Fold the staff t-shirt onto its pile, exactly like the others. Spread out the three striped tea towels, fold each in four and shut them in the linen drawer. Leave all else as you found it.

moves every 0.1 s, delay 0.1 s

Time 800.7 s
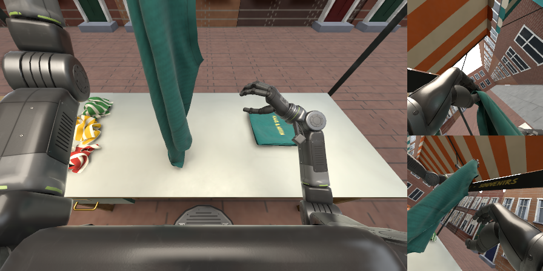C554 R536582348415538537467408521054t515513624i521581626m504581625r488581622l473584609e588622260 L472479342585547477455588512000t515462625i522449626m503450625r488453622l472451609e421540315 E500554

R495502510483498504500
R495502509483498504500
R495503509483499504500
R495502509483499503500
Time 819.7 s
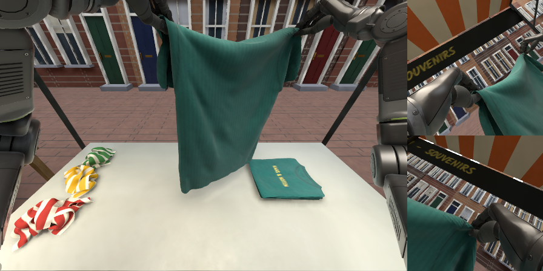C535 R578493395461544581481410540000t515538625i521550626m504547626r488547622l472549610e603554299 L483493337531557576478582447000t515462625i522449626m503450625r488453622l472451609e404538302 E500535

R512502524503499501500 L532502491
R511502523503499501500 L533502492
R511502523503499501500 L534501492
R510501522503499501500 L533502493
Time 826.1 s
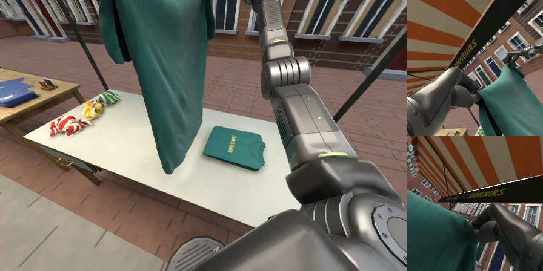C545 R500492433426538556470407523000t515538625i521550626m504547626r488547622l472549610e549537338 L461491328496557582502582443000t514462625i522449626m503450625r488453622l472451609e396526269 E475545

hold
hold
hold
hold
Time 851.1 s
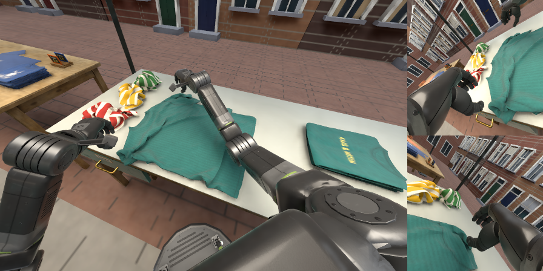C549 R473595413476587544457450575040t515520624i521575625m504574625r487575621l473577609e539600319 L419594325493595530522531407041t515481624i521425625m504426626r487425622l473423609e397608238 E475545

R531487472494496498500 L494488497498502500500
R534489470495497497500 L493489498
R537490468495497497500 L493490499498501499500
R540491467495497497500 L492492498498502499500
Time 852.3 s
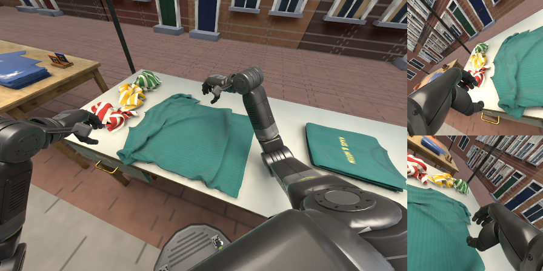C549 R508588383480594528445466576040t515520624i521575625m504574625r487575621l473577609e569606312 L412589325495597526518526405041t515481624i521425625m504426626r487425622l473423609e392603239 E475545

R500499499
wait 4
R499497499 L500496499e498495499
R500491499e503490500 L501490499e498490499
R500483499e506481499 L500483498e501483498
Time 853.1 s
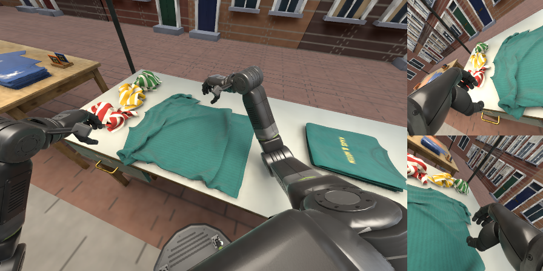C549 R508589384480594528445466576040t515520624i521575625m504574625r487575621l473577609e569606312 L412589325495597525518526405041t515481624i521425625m504426626r487425622l473423609e392602239 E475545

R501476498e507474499 L501477498e503478497
R500471498e506470499 L500472499e503474498
R500471499e505470499 L500472499e503473499
R500474500e503472499 L500474499e502475498
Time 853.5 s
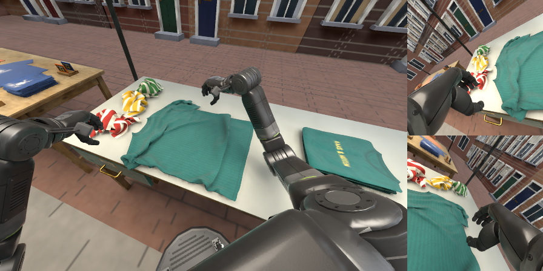C548 R506587387480594528445465576040t515520624i521575625m504574625r487575621l473577609e570602316 L410587328495597526518526405041t515481624i521425625m504426626r487425622l473423609e391600242 E475545

R500477499e503475498 L500478499e502477497
R499479499e503477497 L500479499e502479497
R500479499e503477497 L500479499e502479497
R500479499e503477497 L500479499e502479497
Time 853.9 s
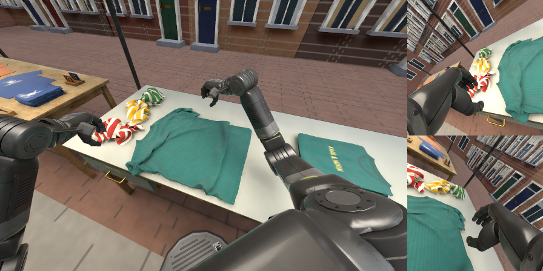C546 R504588390480594528445466576040t515520624i521575625m504574625r487575621l473577609e570602318 L409588331495597525518526405041t515481624i521425625m504426626r487425622l473423609e390601244 E475545

R500479499e503477498 L500479499e502479497
R500479499e503476498 L500479499e502479498
R500479499e503476498 L500479499e502479498
R500482499e504478497 L500482499e502481496
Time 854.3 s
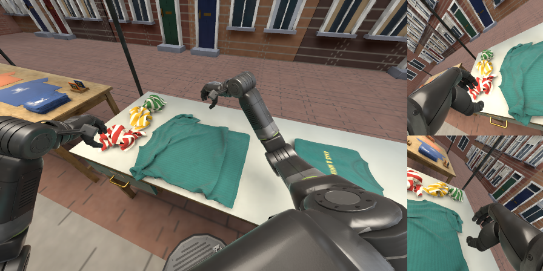C545 R503589392480594528445466576040t515520624i521575625m504574625r487575621l473577609e570601320 L408589333495597525518526405041t515481624i521425625m504426626r487425622l473423609e390601245 E475545

R500488499e504482496 L500488499e502486496
Re503491498 L500496499
hold
hold
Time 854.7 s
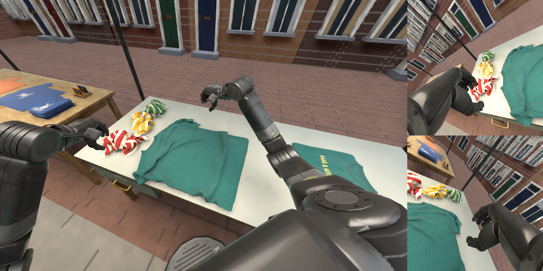C545 R503592393480594528445466576040t515520624i521575625m504574625r487575621l473577609e571602319 L407592334495597525518526405041t515481624i521425625m504426626r487425622l473423609e391603245 E475545

hold
hold
hold
B500500496
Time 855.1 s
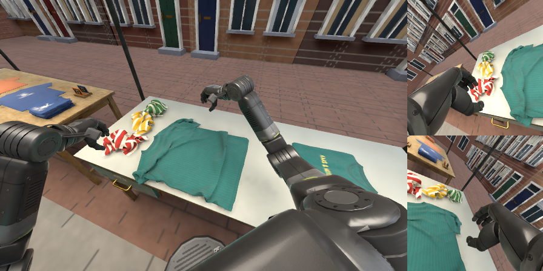C545 R503591393480594528445466576040t515520624i521575625m504574625r487575621l473577609e571602319 L407591334495597525518526405041t515481624i521425625m504426626r487425622l473423609e391603245 E475545

B501499488
B502497476
B503496465
B503495454
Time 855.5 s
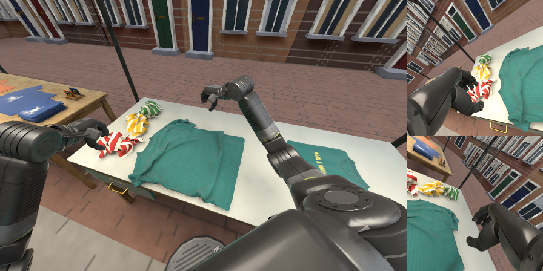C545 R503591393480594528445466576040t515520624i521575625m504574625r487575621l473577609e570602321 L408591334495597526518526405041t515481624i521425625m504426626r487425622l473423609e391603243 E475545

B504493446
B505492439
B505492432
B505492426
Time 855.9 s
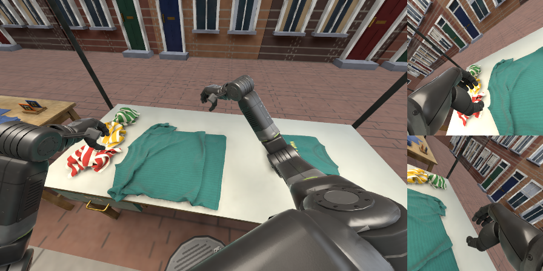C545 R503591393480594528445466576040t515520624i521575625m504574625r487575621l473577609e569602321 L408591334495597526518526405041t515481624i521425625m504426626r487425622l473423609e390603241 E475545

B505491423
B505491423
B505491423
B505491425
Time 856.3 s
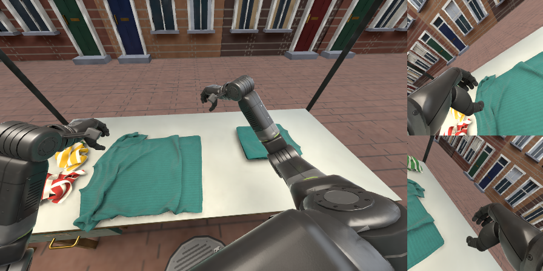C545 R503591393480594528445466576040t515520624i521575625m504574625r487575621l473577609e571602319 L408591334495597525518526405041t515481624i521425625m504426626r487425622l473423609e391603245 E475545

B505492430
B505493434
B504493441
B504494450
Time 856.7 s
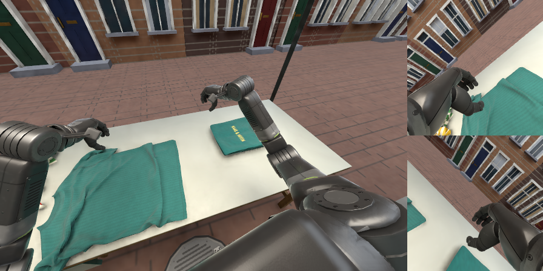C545 R503591393480594528445466576040t515520624i521575625m504574625r487575621l473577609e569602320 L408591334495597525518526405041t515481624i521425625m504426626r487425622l473423609e390603242 E475545

B503496460
B502497471
B501498482
hold
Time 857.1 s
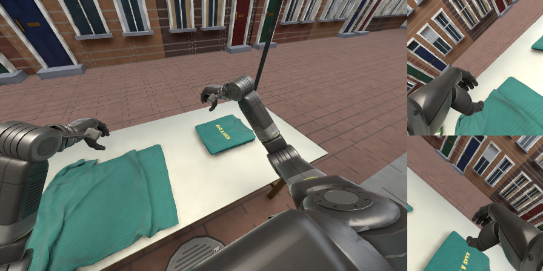C545 R503591393480594528445466576040t515520624i521575625m504574625r487575621l473577609e571602319 L407591334495597525518526405041t515481624i521425625m504426626r487425622l473423609e390603245 E475545

hold
hold
hold
hold
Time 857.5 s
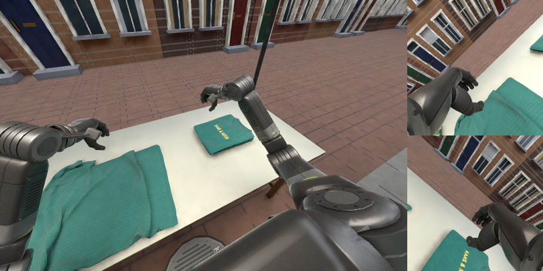C545 R503591393480594528445466576040t515520624i521575625m504574625r487575621l473577609e571602319 L407591334495597526518526405041t515481624i521425625m504426626r487425622l473423609e391603245 E475545

hold
E509503
E532512
E562523
E584530
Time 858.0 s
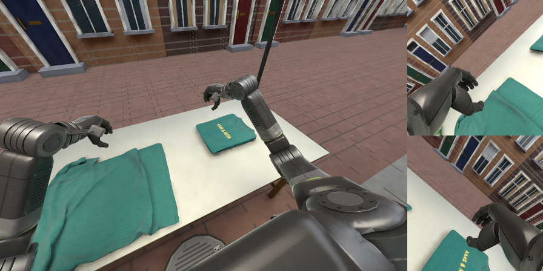C547 R515591393482594529451466580040t515520624i521575625m504574625r487575621l473577609e577601314 L415591341497597526511526404041t515481624i521425625m504426626r487425622l473423609e392603253 E479547

E585531
E565523
hold
hold
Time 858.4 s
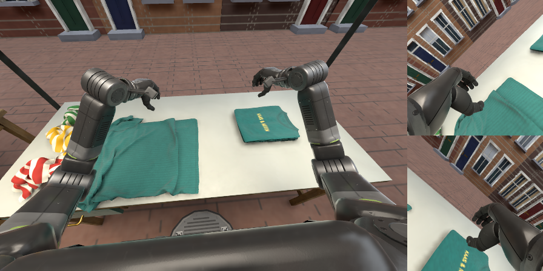C553 R567588380493594533480466592040t515520624i521575625m504574625r487575621l473577609e600599285 L456588363506597525479526406041t515481624i521425625m504426626r487425622l473423609e405600288 E498553

hold
hold
hold
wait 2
R499501499 L499502499
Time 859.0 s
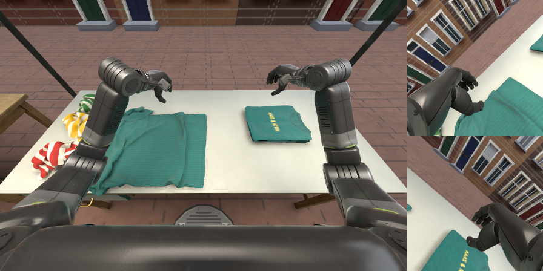C554 R572588378494594534483466592040t515520624i521575625m504574625r487575621l473577609e602599282 L460588365506597525476526406041t515481624i521425625m504426626r487425622l473423609e407600291 E500554

R499508499e503507500 L499508499e501510500
R499517499e504515500 L499517499e501519501
R500525499e504521499 L500525499e501526501
R500525499e504522499 L500526499e501526500
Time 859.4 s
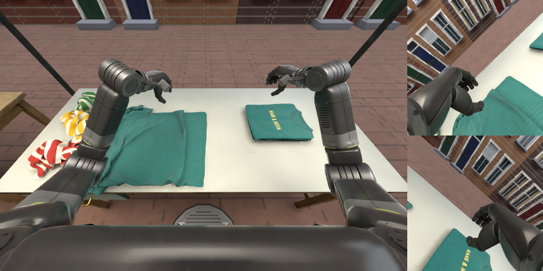C554 R572589377494594534483466592040t515520624i521575625m504574625r487575621l473577609e603599281 L460589364506597525476526406041t515481624i521425625m504426626r487425622l473423609e407601290 E500554

R500524499e503522499 L500525499500500500500e501525500
R499521499500500500500e503521501 L499522499e501523502
R499519499e504520502 L499519499e501522503
R499517499e504519503 L499517499e501522505
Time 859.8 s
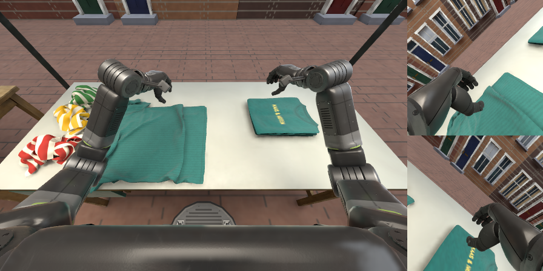C555 R571590376494594534483466592040t515520624i521575625m504574625r487575621l473577609e604597279 L460590362506597525476526406041t515481624i521425625m504426626r487425622l473423609e407601288 E500554

R500510499e505516504 L499511499e501518508
Re504507503 L499502499
hold
R499497498 L500497498
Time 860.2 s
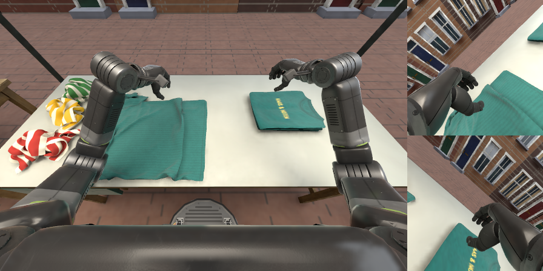C556 R572587373494594534483466592040t515520624i521575625m504574625r487575621l473577609e606596278 L460586360506597525476526406041t515481624i521425625m504426626r487425622l473423609e407600288 E500554

hold
hold
R488502504499498500500t500498500i500501500m500502500r500502500l500501500 L505507494499503500500t500501500i500499500m500499500r500499500l500499500
R475504509499496499500t500492500i500507500m500507500r500507500l500507500 L512514487498506501500t500507500i500493500m500493500r500493500l500493500
